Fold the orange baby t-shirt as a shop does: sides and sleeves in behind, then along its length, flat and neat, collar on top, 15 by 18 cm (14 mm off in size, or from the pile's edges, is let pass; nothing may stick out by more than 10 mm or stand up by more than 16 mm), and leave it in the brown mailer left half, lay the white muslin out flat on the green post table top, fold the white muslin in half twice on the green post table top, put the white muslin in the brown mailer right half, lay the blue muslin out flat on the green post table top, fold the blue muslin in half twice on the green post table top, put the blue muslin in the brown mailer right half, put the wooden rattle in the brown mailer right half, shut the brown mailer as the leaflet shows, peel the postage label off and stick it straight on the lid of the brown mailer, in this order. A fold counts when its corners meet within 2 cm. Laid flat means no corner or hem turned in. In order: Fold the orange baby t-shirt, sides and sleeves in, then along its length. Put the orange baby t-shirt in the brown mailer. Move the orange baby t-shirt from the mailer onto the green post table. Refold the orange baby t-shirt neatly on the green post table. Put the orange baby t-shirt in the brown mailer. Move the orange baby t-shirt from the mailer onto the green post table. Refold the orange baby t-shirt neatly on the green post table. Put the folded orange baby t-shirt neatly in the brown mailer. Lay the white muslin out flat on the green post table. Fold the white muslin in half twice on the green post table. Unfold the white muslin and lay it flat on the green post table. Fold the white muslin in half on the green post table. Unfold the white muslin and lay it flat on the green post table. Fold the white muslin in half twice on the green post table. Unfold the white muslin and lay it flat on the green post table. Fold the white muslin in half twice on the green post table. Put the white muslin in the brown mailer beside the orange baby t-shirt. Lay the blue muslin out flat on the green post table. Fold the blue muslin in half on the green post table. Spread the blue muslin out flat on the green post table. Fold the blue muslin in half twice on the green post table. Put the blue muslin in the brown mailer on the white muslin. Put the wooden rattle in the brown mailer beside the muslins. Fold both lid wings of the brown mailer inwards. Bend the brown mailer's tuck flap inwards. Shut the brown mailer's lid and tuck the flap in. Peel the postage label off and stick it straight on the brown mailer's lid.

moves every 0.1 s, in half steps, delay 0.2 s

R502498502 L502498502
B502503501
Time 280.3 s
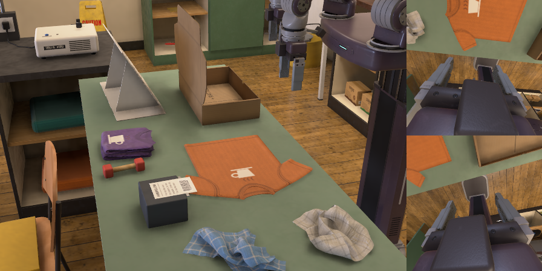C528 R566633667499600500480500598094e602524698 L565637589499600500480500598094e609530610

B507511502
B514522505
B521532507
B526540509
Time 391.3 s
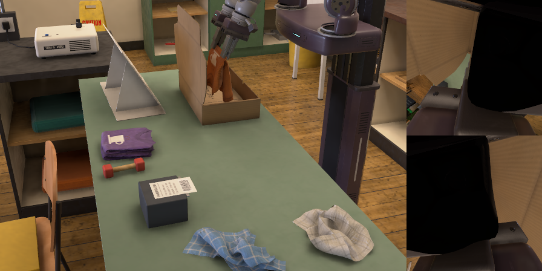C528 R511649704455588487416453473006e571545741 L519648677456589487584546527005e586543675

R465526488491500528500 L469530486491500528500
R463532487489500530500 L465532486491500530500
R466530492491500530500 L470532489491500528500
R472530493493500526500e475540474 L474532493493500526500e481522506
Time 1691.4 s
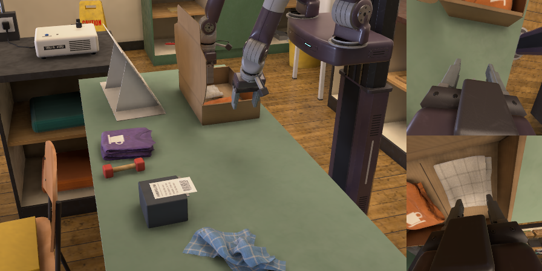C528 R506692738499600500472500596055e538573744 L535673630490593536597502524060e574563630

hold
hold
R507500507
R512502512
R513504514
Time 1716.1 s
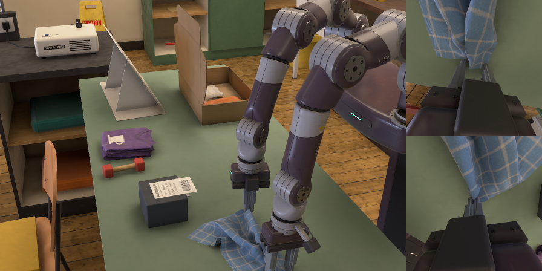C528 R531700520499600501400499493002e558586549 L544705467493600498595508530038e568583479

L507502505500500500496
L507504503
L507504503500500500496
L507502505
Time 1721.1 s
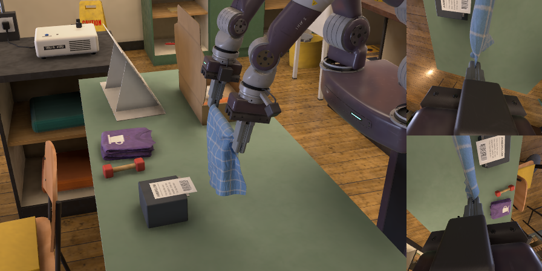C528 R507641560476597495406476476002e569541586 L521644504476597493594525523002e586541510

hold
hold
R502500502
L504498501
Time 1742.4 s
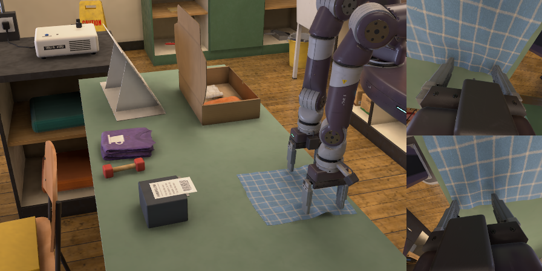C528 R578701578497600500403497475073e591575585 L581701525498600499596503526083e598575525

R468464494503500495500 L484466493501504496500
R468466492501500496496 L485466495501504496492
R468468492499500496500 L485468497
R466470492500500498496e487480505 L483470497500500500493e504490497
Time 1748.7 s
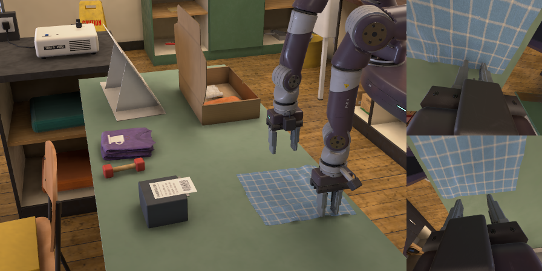C528 R561685574502600501403502475057e583563584 L584703522501600500597500523029e596577523

L484466503500500500508
L474468503
L466470502500500500507
L466472502
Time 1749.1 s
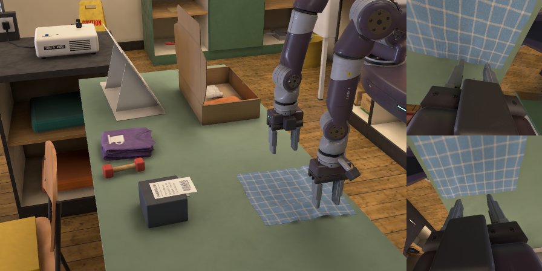C528 R561685574502600501403502475057e583563584 L581695522500600500597500523046e597571523

L470476502500500500504
L478480500
L484484501
L492490501
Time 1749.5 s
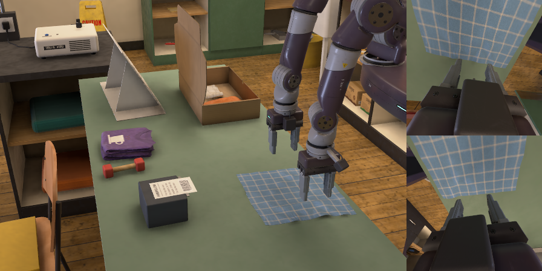C528 R561685574502600501403502475057e583563584 L574690523501600500597500523057e597568523

hold
hold
hold
R502506502 L502504500
R502516502500502502500 L500510500
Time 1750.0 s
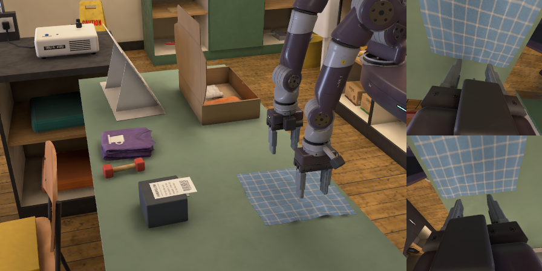C528 R561685574502600501403502475057e583563584 L572689523500600500597500523057e598567523

R500524502 L498516500500498502500
R500530500498500502500 L498520502
R502534502498500502500 L496522503
R500536502499502504500 L498524500498500502500
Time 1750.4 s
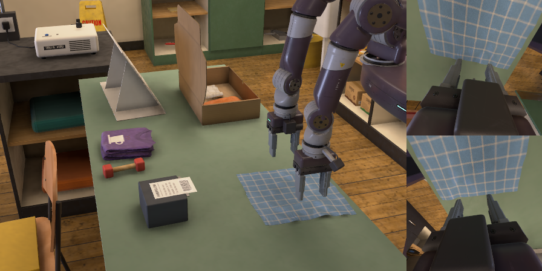C528 R561690574501600501403501476057e581568583 L572692523500600500597500524057e596570523

R500538500 L498526500498498502500
R502538500 L498528502
R500536500498500502500 L500530500
R500532502 L502530500
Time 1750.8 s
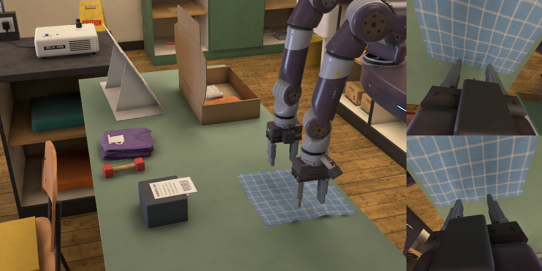C528 R561698574499600501403500477057e578575582 L571698523499600499597501525057e594576523

R502524502 L504526499
R502516500 L502518500
R502508500 L502508500
L502500502500500502497
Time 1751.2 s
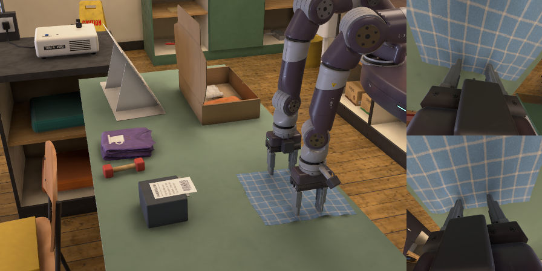C528 R561705574499600500403499477057e577581582 L571705523499600499597501525057e592581523

L502498502
hold
hold
hold
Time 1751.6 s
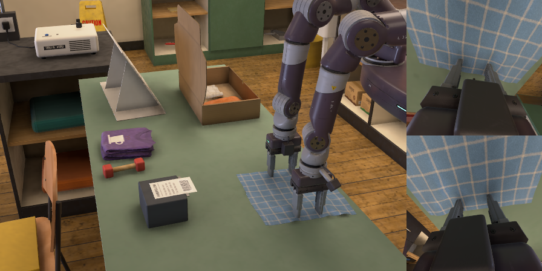C528 R561706574499600500403499477057e577581581 L571705523498600499597502525054e592582523

hold
R502500500 L502500500500500500503
R502502498
R502502500 L502502502
R502504500500500502497 L502502502500500500497
R502504500500500502496
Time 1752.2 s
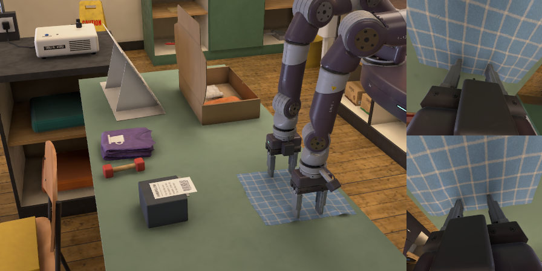C528 R561706574499600500403499477057e577581581 L571706523499600499597502525057e592582523

R502504500500502500504 L500502500500500500497
R500502500500502500509
hold
R500504500
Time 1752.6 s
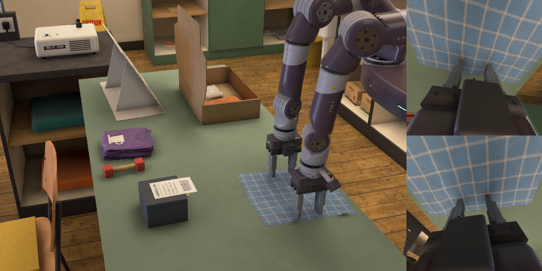C528 R561706574499600501403499477051e577581581 L571706523499600499597501525051e592582523

R500504500500500502496 L502502500500500502497
hold
R500502500
hold
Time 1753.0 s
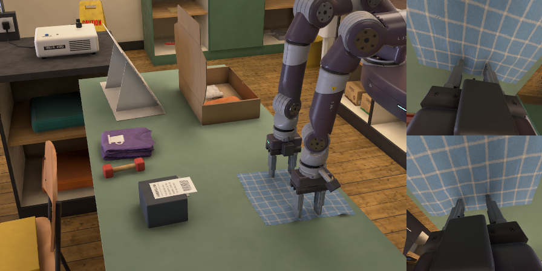C528 R561706574499600501403499477048e577582581 L571706523499600500597501525048e592582523

R500502500498500500495 L502502500498500500496
hold
R500504502500500502500
hold
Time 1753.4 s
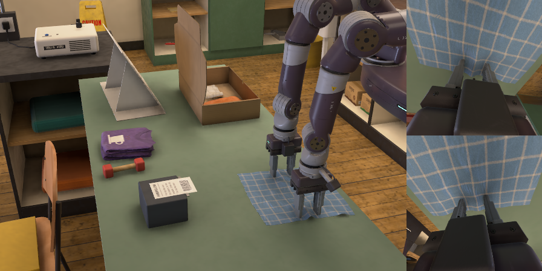C528 R561706574499600500403499477043e576581581 L571706523499600499597501525044e592582523

L502504500
hold
L502502500
R500502502
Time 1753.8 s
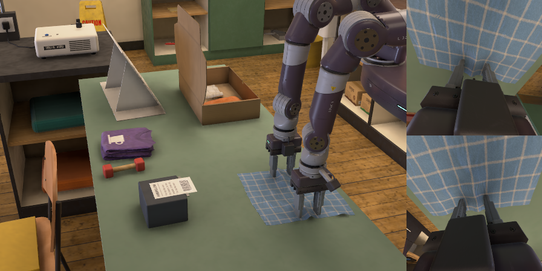C528 R561706574499600501403499477043e577581581 L571706523499600499597501525044e592582523

hold
hold
R502504500
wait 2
L502504500
R500502502500500500497 L502504500500500500496
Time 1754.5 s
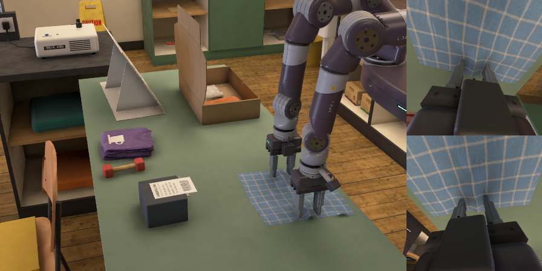C528 R561706574499600501403499477043e577581581 L571706523499600499597501525044e592582523

hold
L502502500500500502495
R502504500
hold
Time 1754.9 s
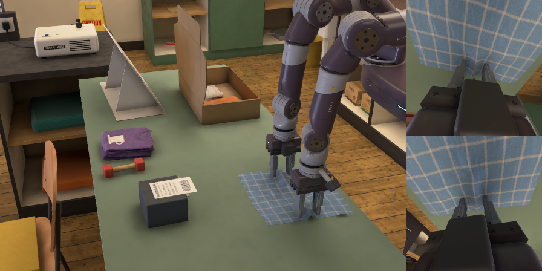C528 R561706574499600501403499477040e576581581 L571706523499600499597501525039e592582523

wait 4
R502502502 L500504500
hold
R502504502 L502502500
R502504502500500502495 L502502500500500500496
hold
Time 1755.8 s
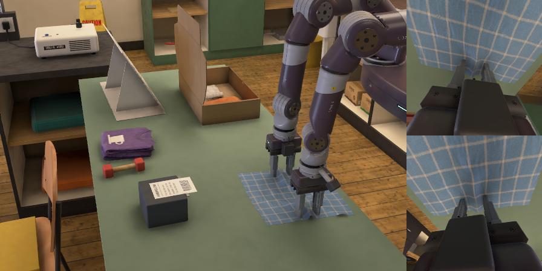C528 R561706574499600501403499477040e577581581 L571706523499600499597501525039e592582523

hold
R500504500
R500502500500500500497 L502504500500500502496
R500502500500500500497
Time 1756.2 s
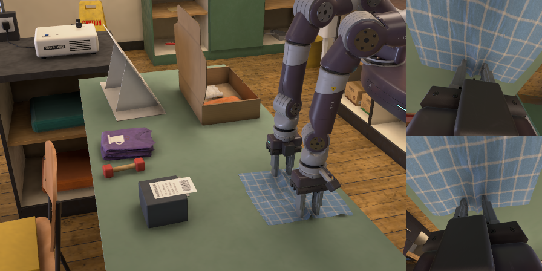C528 R561706574498600501403499477035e577581581 L571706523499600499597501525035e592582523

hold
R500504500 L502502500
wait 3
R500502500 L502504500
hold
hold
R500504502
L502502500
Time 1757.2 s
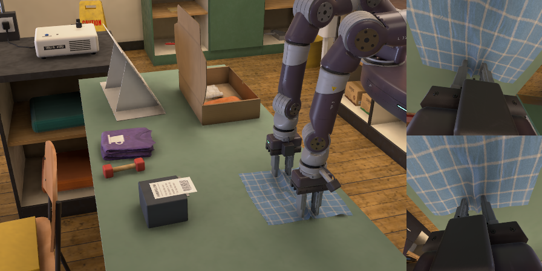C528 R561706574499600501403499477032e577581581 L571706523499600499597501525031e592582523

hold
hold
R502502500 L502504500
hold
hold
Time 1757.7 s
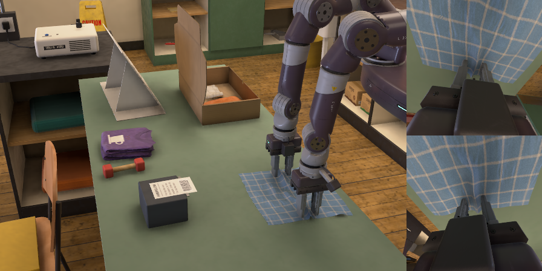C528 R561706574499600501403499477032e577581581 L571706523499600499597501525031e592582523

R500504502 L502502500
hold
hold
hold
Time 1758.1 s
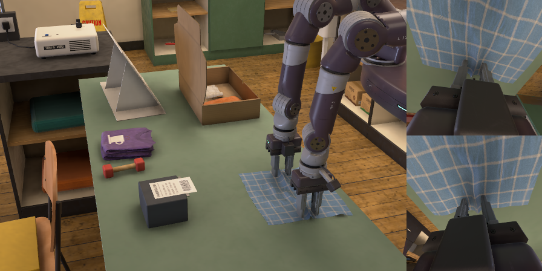C528 R561706574499600501403499477032e577581581 L571706523499600500597502525031e592582523

L500504500
R502502500
hold
R500504502 L502502500
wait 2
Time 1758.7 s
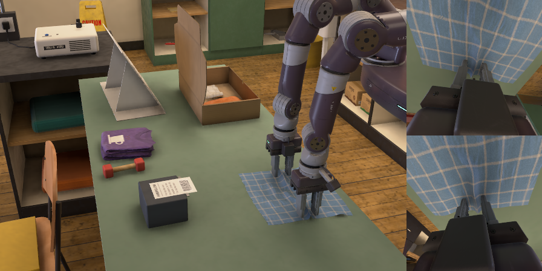C528 R561706574499600501403499477032e577581581 L571706523499600499597501525031e592582523

hold
hold
L502504500
hold
hold
L502502500
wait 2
R502502502 L502504500
hold
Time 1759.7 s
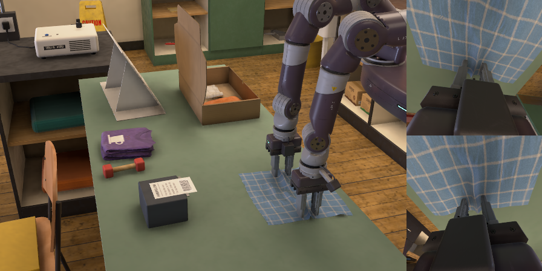C528 R561706574499600501403499477032e577581581 L571706523499600500597502525031e592582523

hold
R500504500 L502502500
hold
hold
hold
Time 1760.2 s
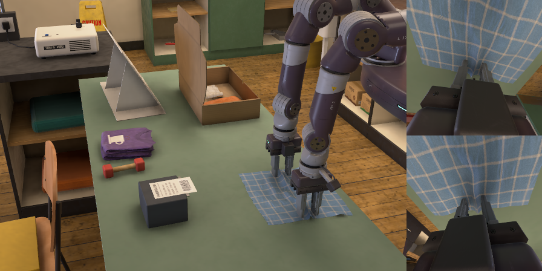C528 R561706574499600501403499477032e577581581 L571706523499600499597502525031e592582523

L502504500
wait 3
L502502500
hold
R502502502
L502504500
R502504502500500500495 L502504500500500500496
hold
L502502500
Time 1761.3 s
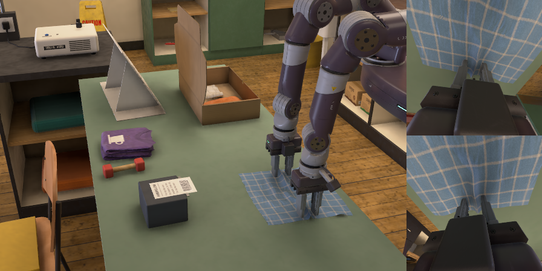C528 R561706574499600501403499477028e577581581 L571706523499600500597501525031e592582523

hold
R500504500500500502496 L500502500498500500496
hold
L502504502
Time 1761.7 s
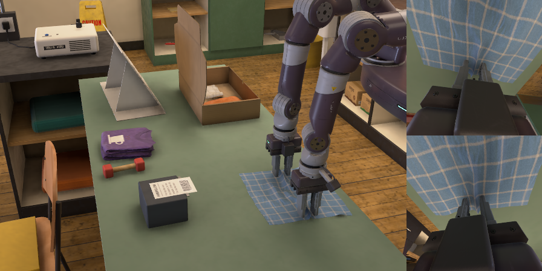C528 R561706574499600501403499477024e577581581 L571706523499600499597501525024e592582523

R500502500
R500502500500500500496 L502502500500500500496
hold
R502504502
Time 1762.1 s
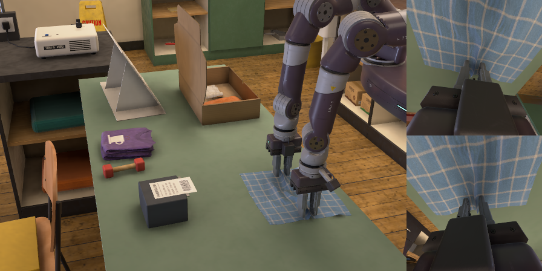C528 R561706574499600501403499477020e577581581 L571706523499600499597501525020e592582523

L502504500500500502500
R502504502500502500496 L502504500500500502496
L502502500
hold
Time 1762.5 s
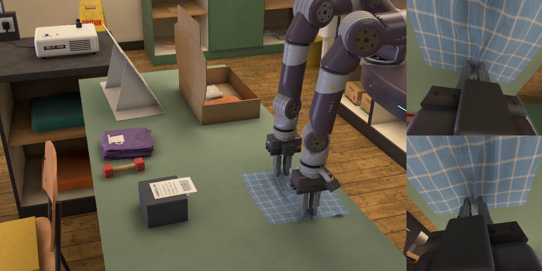C528 R561706574499600501403499477016e577581581 L571706523498600499597502525016e592582523

hold
R500502502
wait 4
R502502500500500502492 L502502500500500500492
R502500500500500500492 L502500500500500500492
R500500502500500500492 L502500500500500500495
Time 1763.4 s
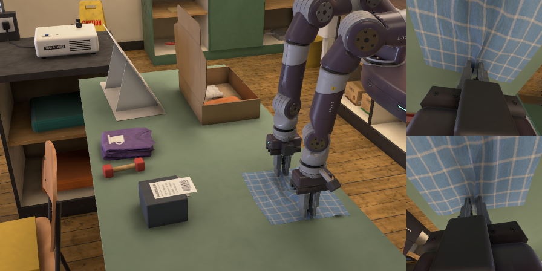C528 R561706574499600501403499478016e577581581 L571706523499600499597502525011e592582523

R502500502500500500495
hold
hold
hold
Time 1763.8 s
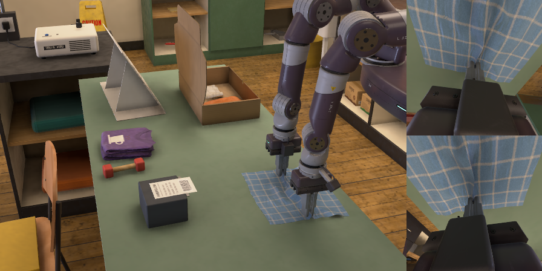C528 R561706574499600501403499478002e577581581 L571706523499600499597501525002e592582523

R502492500 L502492502
R502482500 L502482502
R500472502500498502500 L502472502
R502466502 L502466500500502500500
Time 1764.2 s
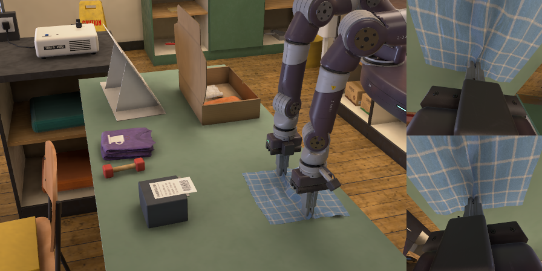C528 R561705574499600501403499478002e577580581 L571704523499600499597502525002e592580523

R504462501500498500500 L502462500
R502460500 L502458502500502500500
R502458500 L502456502
R502456502 L504456501
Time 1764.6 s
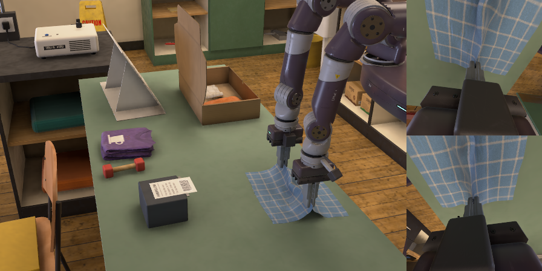C528 R561696574498600501403498476002e579572582 L571696523498600499597502524002e595573523

R504456501 L506456501
R504456499 L507456503
R504458501 L507458503
R506458501 L509458502
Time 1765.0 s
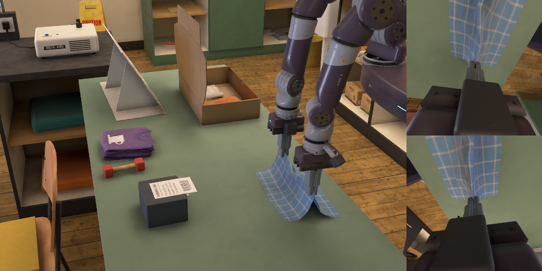C528 R561687574498600501403498476002e583564584 L572686524498600499597502523002e599564523

R508456500500498498500 L511456504499500496500
R513456502501498496500 L513456504501500496500
R515464503501500494500 L519464505501500496500
R517474505 L521474504501500496500
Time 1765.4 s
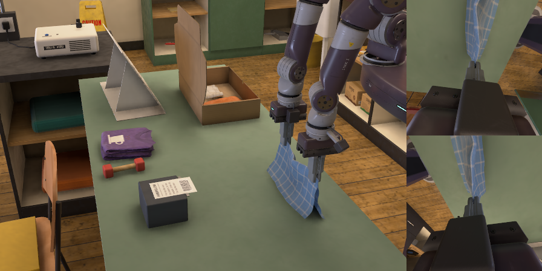C528 R563677574499600501403500475002e588556586 L574676524500600499597501523002e604557524

R520486506502500498500 L519484505
R519494505 L519492505
R513496502
R506498501 L504500501
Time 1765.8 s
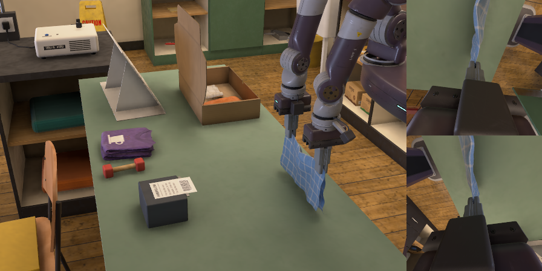C528 R567674575501600502403502476002e590552587 L579673525501600500597499523002e607553524

hold
hold
hold
hold
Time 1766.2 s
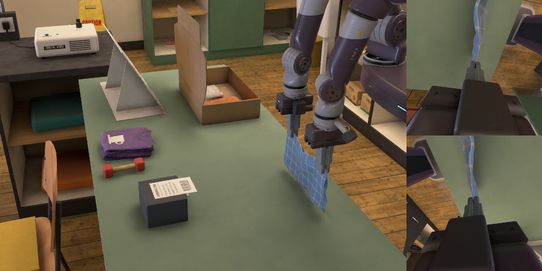C528 R567674575502600502403502476002e590552587 L579673525502600500597498523002e607553524

hold
hold
hold
hold
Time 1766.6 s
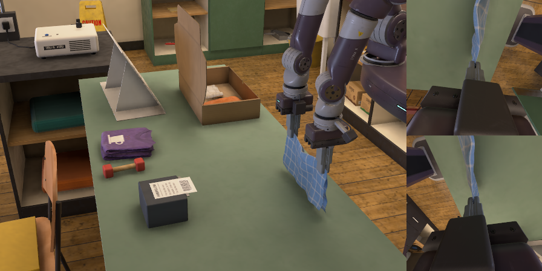C528 R567674575502600502403502476002e590552587 L579673525502600500597498523002e607553524

hold
hold
hold
hold
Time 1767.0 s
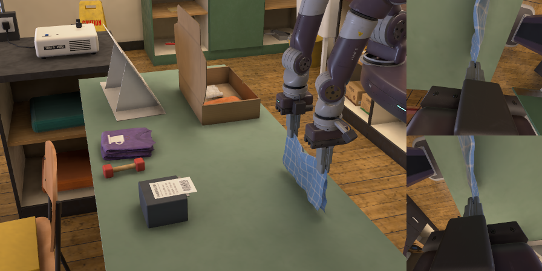C528 R567674575502600502403502476002e590552587 L579673525502600500597498523002e607553524

hold
hold
hold
hold
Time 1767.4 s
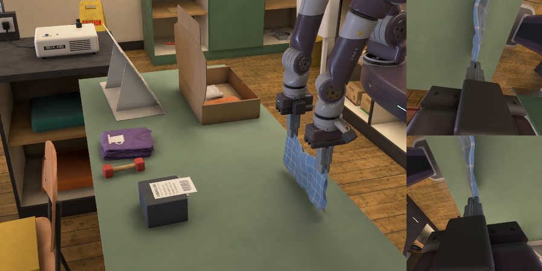C528 R567674575502600502403502476002e590552587 L579673525502600500597498523002e607553524

hold
hold
R500504500498500502500 L500504500
R498512500499500504500 L498512498498500502500
R494518499499500504500 L495518497499500504500
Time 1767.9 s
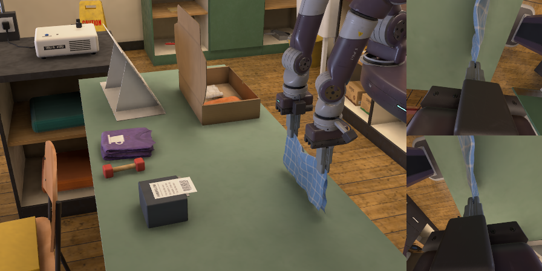C528 R567674575501600501403502476002e590552587 L579673525502600500597498523002e607553524

R492522500499500504500 L493522495499500506500
R486524499 L487524494
R481524495 L481524495
R477522494 L477522494
